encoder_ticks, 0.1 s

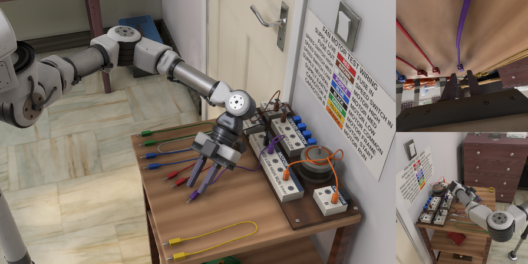R joints -28 81 98 99 51 87 95, 548 -244 852, -73 -22 -65, 29 -96 -1, 24. Torso joints 623. Base. Camera 80 -944 1802, 41 61 -68, 83 -56 -1
1732,2970,3160,3176,2623,3035,3126,24,623,0,0,2048

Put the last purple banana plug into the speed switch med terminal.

1731,2961,3177,3181,2634,3016,3129,24,623,0,0,2048
